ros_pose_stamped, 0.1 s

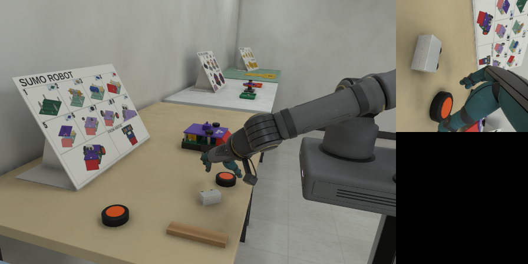R 379 199 49, -7 -61 -79, 99 -12 0, 74, tips 13 -4 105, 18 81 107, 3 83 106. Base. Camera 263 868 378, 26 -91 -32, -96 -29 5
pose: {position: {x: 0.3789, y: 0.1992, z: 0.0492}, orientation: {x: 0.706, y: 0.628, z: -0.243, w: 0.218}}
gripper: {position: 0.0736}
thumb: {thumb_x: 0.0128, thumb_y: -0.0044, thumb_z: 0.1047}
index: {index_x: 0.0178, index_y: 0.0808, index_z: 0.1067}
middle: {middle_x: 0.0032, middle_y: 0.0826, middle_z: 0.1056}
base: {forward: 0.0000, left: 0.0000, turn_left: 0.000}

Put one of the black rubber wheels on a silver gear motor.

pose: {position: {x: 0.3767, y: 0.1789, z: 0.0232}, orientation: {x: 0.706, y: 0.628, z: -0.242, w: 0.217}}
gripper: {position: 0.0679}
thumb: {thumb_x: 0.0126, thumb_y: -0.0008, thumb_z: 0.1045}
index: {index_x: 0.0180, index_y: 0.0830, index_z: 0.1058}
middle: {middle_x: 0.0032, middle_y: 0.0797, middle_z: 0.1057}
base: {forward: 0.0001, left: 0.0002, turn_left: 0.000}
